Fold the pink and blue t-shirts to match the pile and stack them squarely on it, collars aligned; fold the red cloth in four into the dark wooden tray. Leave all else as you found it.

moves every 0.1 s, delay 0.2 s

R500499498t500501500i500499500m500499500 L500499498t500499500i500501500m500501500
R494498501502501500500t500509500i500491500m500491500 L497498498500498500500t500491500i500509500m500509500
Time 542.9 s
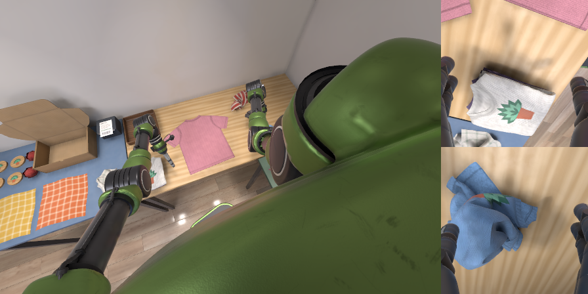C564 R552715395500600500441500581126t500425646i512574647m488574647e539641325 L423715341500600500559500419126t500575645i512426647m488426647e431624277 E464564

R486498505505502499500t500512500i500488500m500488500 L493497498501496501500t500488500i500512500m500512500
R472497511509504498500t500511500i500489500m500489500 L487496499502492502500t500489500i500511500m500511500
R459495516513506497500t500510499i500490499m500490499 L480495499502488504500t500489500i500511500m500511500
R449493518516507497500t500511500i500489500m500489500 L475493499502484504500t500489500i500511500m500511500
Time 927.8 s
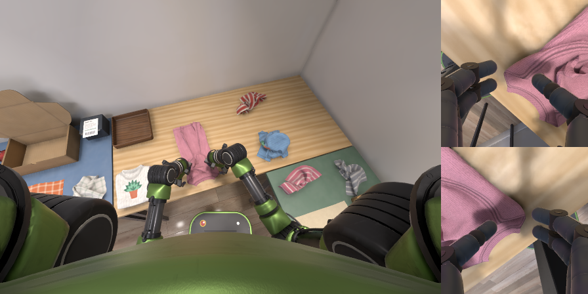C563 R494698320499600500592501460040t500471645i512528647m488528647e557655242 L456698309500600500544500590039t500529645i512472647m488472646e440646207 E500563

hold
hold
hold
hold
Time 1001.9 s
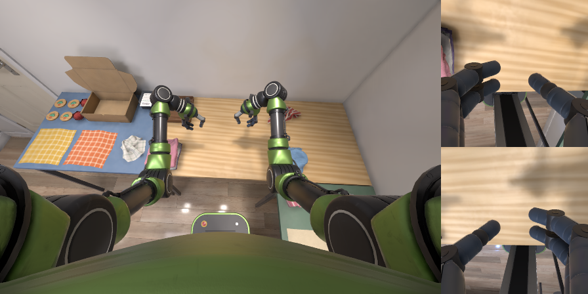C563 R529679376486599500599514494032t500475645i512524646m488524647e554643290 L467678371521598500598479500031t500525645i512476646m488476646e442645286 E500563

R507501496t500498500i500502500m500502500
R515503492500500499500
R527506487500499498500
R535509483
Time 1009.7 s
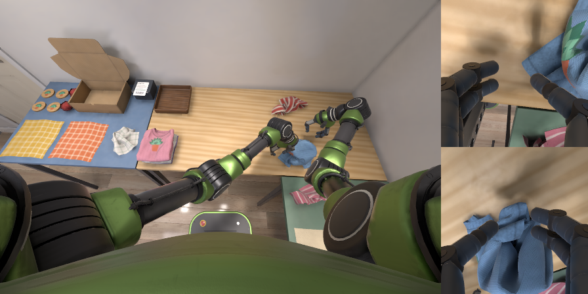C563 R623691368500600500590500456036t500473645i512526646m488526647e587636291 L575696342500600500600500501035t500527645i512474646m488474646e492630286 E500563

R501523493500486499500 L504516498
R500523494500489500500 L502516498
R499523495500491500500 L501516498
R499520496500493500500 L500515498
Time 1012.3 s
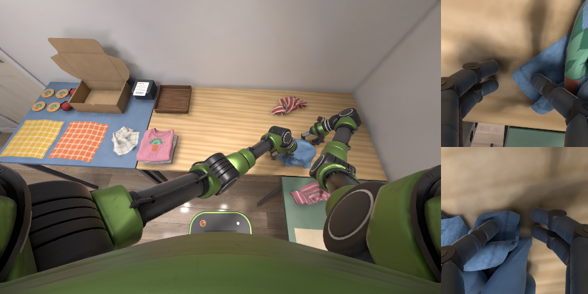C563 R624707365500600500598500483036t500473645i512526646m488526647e590633294 L579708341500600500600500501035t500527645i512474646m488474646e497624289 E500563

R499500499 Lt500501501
L498502499
R500501499 L497501498
R500501499 Lt500503501
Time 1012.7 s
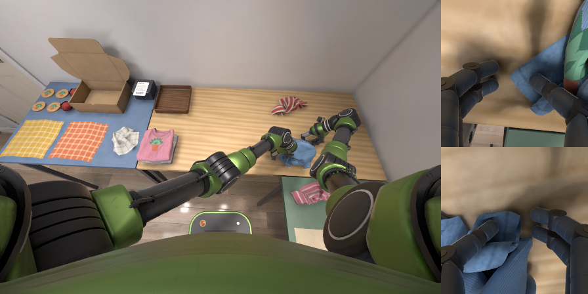C563 R624708365500600500598500483036t500473645i512526646m488526647e591632294 L579709341500600500600500501034t500525645i512474646m488474646e498623290 E500563

R500502499
Lt500503501
Lt500503501
Lt500504501
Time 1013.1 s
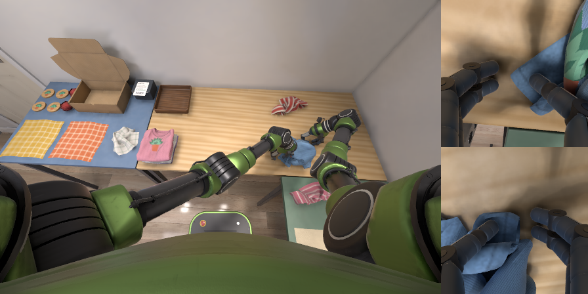C563 R624708365500600500599500483036t500473645i512526646m488526647e591632294 L579708341501600500600499501034t500526645i512474646m488474646e498624289 E500563

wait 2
Rt500505500i500495500m500495500 Lt500496500i500505500m500505500
R498499500 L499502499
R497499500m500495500 L500501499t500496500
Rt500505500i500495500m500495500 L500501498t500496500i500505500m500505500
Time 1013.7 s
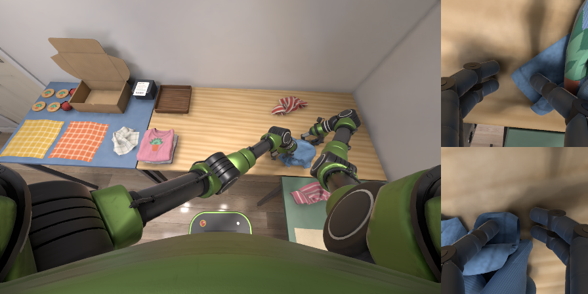C563 R625708365500600500598500483033t500475645i512524646m488524647e591632295 L579708341501600500600499501032t500526645i512476646m488476646e498624289 E500563

R497500499t500505500i500495500m500495500 L499501498t500496500i500505500m500504500
R497499499i500495500m500495500 L499501498t500496500m500504500
R497500499t500505500i500495500m500495500 L499501498t500496500i500505500m500505500
R497500499t500504500i500495500m500495500 L500501498t500496500i500505500
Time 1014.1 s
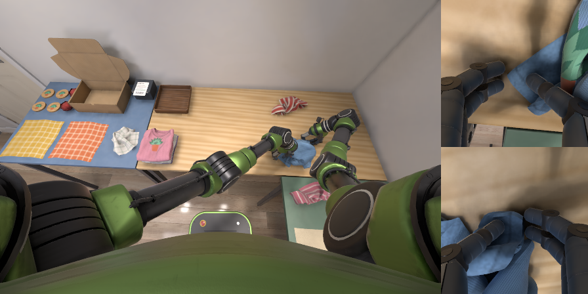C563 R624708365500600500599500483021t500480645i512519647m488519647e590632294 L580708341501600500600499501022t500521645i512482646m488481646e498623290 E500563

R497500499t500504500i500495500m500495500 Lm500505500
R497501499t500504500i500495500m500495500 L500501498t500497501i500505500m500505500
R497501500t500504500i500495500m500495500 Lt500497501i500505500m500505500
R497501500t500504500i500495500m500495500 L500502498t500496500i500505500m500505500
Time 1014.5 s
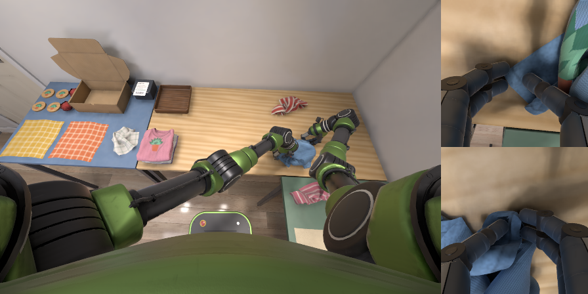C563 R623708365500600500598500483011t500485645i512513647m488513647e590633294 L580708341500600500600500501014t500517645i512486646m488486646e499621290 E500563

Rt500504500i500495500m500494500 Lt500495500i500505500m500505500
Rt500504501i500495500m500494500 Lt500495500i500505500m500505500
Rt500504501i500495500m500494500 Li500505500m500505500
Rt500504501i500494500m500494500 Lt500496501i500505500m500505500
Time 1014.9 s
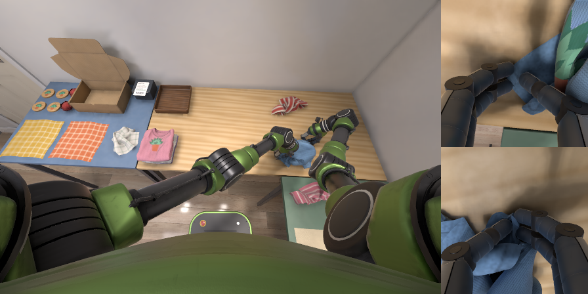C563 R623709365500600500598500483002t500489645i512508647m488508647e590633295 L581708342501600500600499501004t500513645i512492647m488492647e501620291 E500563

Rt500500499i500494499m500494499 Lt500496501i500505500m500505500
Rt500508497i500494497m500493497 Lt500496500i500505500m500505500
Rt500519490i500485492m500484491 Lt500495498i500505498m500505498
R499501499t500529483i500478487m500477486 Lt500483491i500513493m500514493
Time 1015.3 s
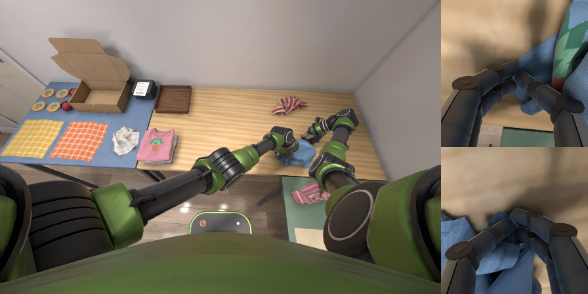C563 R623708365500600500598500483000t500490646i512505648m488504648e590633295 L582708342501600500600499501000t500509646i512497647m488496647e501619291 E500563

Rt500531481i500476486m500475485 Lt500474484i500521487m500522487
Lt500472482i500522486m500523486
R499500498 Lt500475484i500521487
Lt500477485
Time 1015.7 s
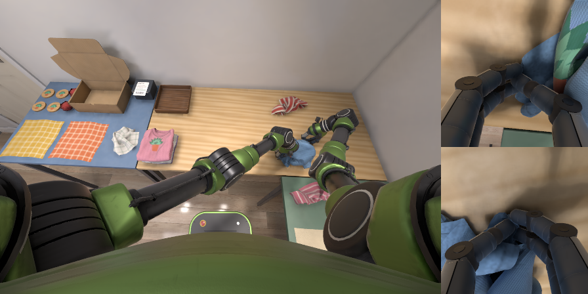C563 R623708365500600500598500483000t500492645i512504647m488503647e590633294 L581709341500600500600500501000t500503643i512500645m488500646e501619291 E500563

Li500520488
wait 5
R499494500501501500500 L495494498501500500500
R499487500502502500500 L491486499502500500500
R498478502504504500500 L485477501503501500500
R497470502505505500500 L480468503504500500500
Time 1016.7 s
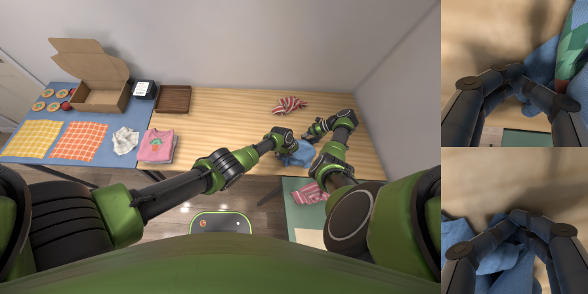C563 R623708365500600500598500482000t500492645i512504647m488503647e590633294 L581709341500600500600500501000t500502642i512501645m488501645e500620291 E500563

R497467503506505500500 L475466505505500499500
R496468503507504501500 L473467507505500499500
R495471504507502501500 L471471509506500498500
R493474504507501502500 L470473511506499498500
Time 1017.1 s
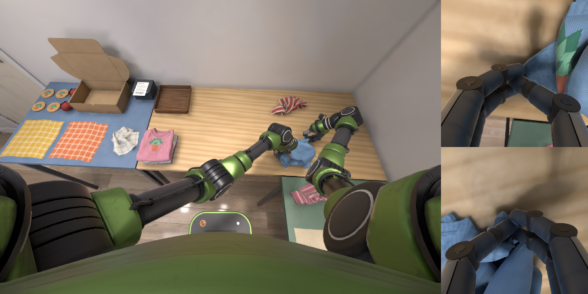C563 R622701366500600505598501478000t500493645i512504647m488502647e587636290 L576700342500600504600500500000t500502642i512502645m488502645e492631285 E500563

R491475504507499502500 L468475512506499498500
R489476503507499503500 L466476514506499498500
R486477502507498503500 L465477514506500498500
R485478502507498503500 L463479515507499497500
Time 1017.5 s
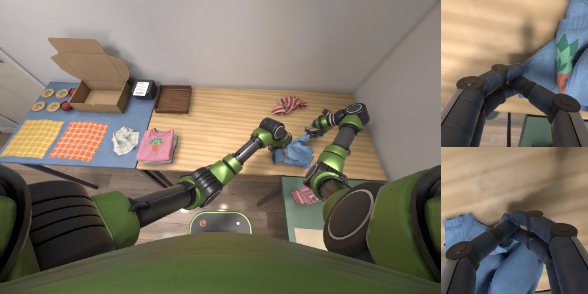C563 R620692368498599513597505476000t500493645i512504647m488502647e586638288 L566692346503599511600497501000t500501642i512502645m488502645e483638281 E500563

R483479503507498502500 L463480516507499497500
R482479503507498502500 L463480517507499497500
R482480503508499502500 L463480517506499498500
R481480503508499503500 L463480516506500498500
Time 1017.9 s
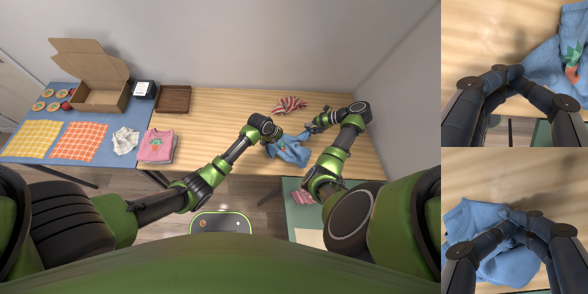C563 R616685369495598520597509479000t500493645i512504647m488503647e584640285 L555685351506598518600494501000t500501642i512502644m488502645e475643278 E500563

R481481503507498503500 L463481516507499498500
R481480504507498502500 L464480516507499498500
R480480504507498502500 L464481516507499498500
R479480503507498501500 L464480516507499498500
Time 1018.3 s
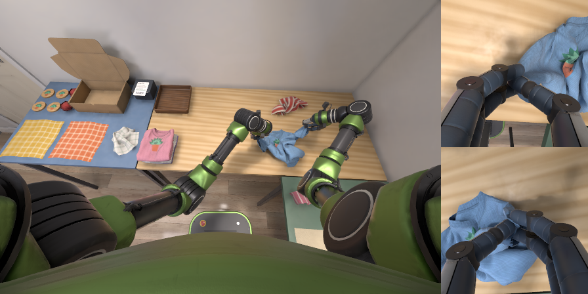C563 R610679371492596528597513481000t500493645i512504647m488503647e581643283 L544678357508596525600491501000t500501642i512502644m488502645e469646277 E500563

R478480504507497501500 L464481515508499498500
R477481504507497501500 L464481515508499498500
R476482504507497501500 L463482516508499498500
R475482504507498501500 L463483516507499498500
